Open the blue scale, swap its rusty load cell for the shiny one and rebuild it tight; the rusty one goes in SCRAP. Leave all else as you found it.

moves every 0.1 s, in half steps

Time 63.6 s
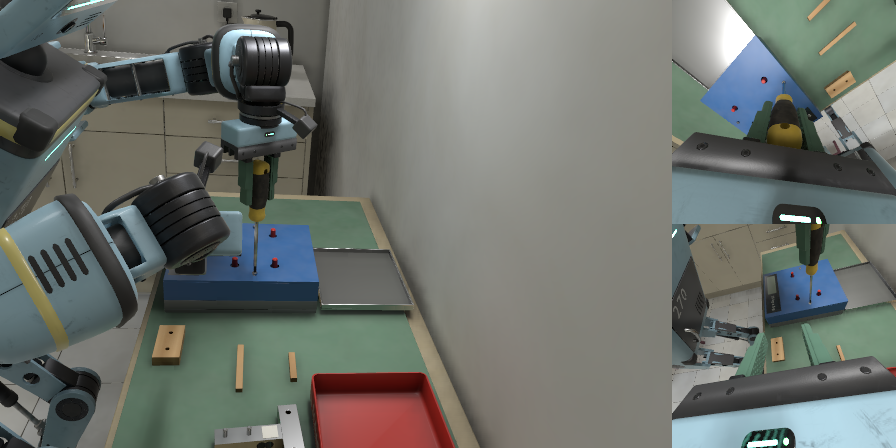C526 R463592414489556582599499514048e408578324 L476595459499600500427499432033e443556526

L500508500500402500500e492468506
L500508500500382500500e494478506
L502508498500378500500e496486502
L502508500500378502500e496488502
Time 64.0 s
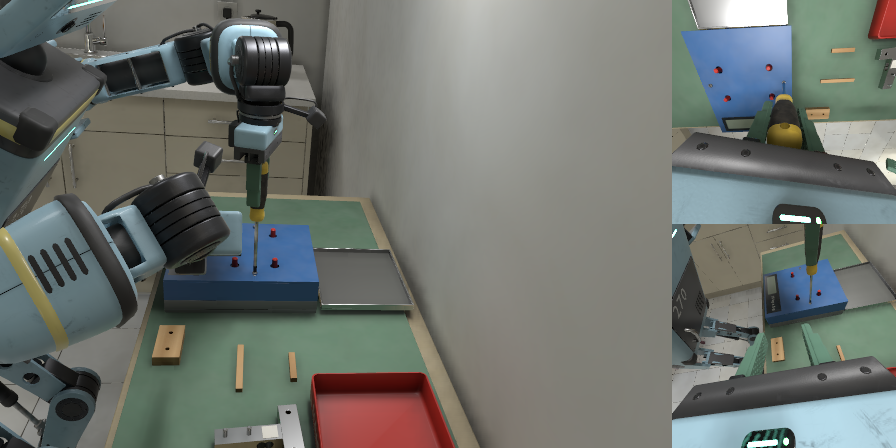C526 R463591414489556582599499514048e408578324 L476595459499600500486500401033e441551526

L502508500500378500500e494484504
L502508500498378500500
L502508500500380500500
L502508500500378500500
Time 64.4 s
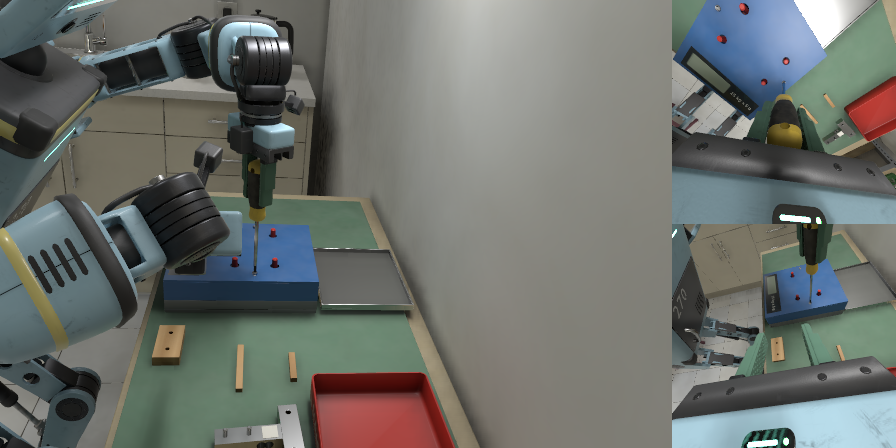C526 R463592414489556582599499514048e408578324 L476594459499600499576500435033e440547527

L502508500500380500500
L502508500498384500500
L502508500500390500500
L502508500500390500500
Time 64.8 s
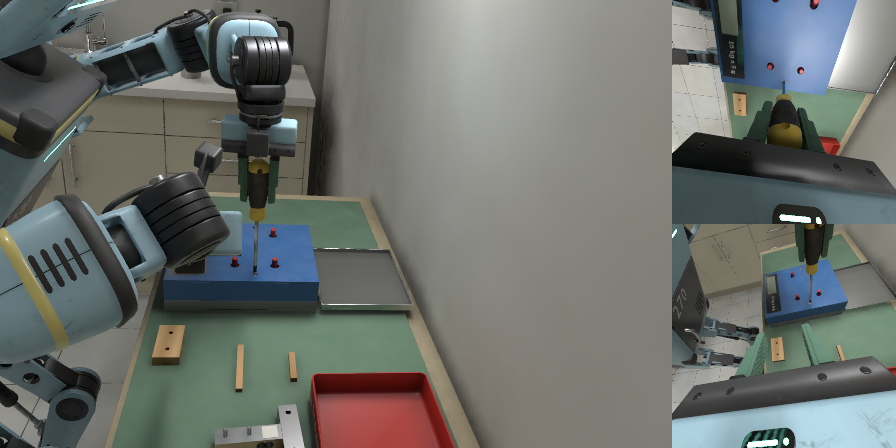C526 R463592414489556582599499514048e408578324 L476594459500600499599500513033e439544526

L500508500500384500500
L500508500500380500500
L500508500500380500500
L500508500500378500500
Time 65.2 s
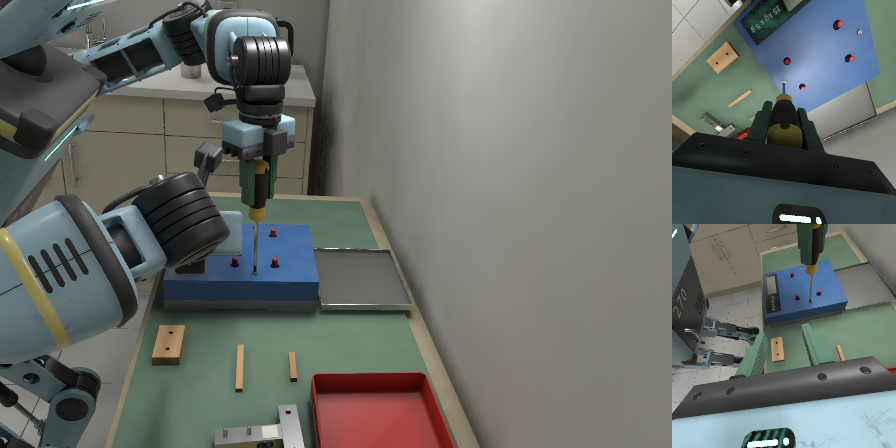C526 R463592414489556582599499514048e408578324 L476594459501600500555500584033e437540526

L500508500500378500500
L500508500500378500500
L500508500500378500500e487474485
L500508500500380500500e485472485
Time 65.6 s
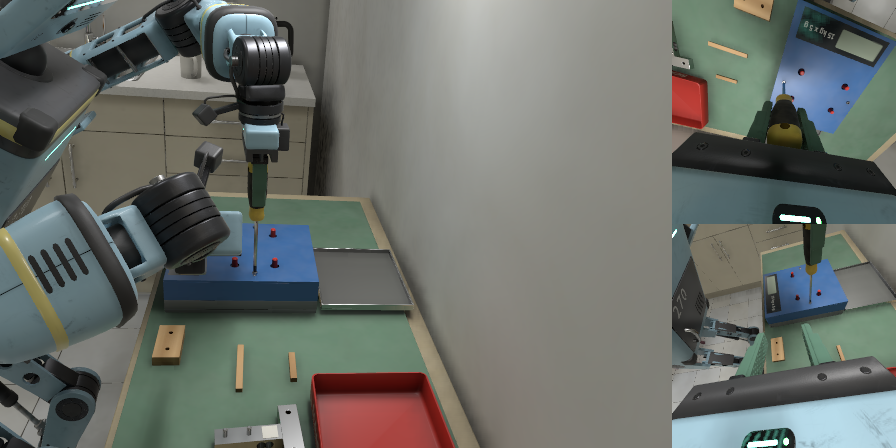C526 R463591414489556582599499514048e408578324 L476594459500600500469500595033e435535524

L500508498500380500500e485476485
L500508500500412500500
L500508500500462500500
hold
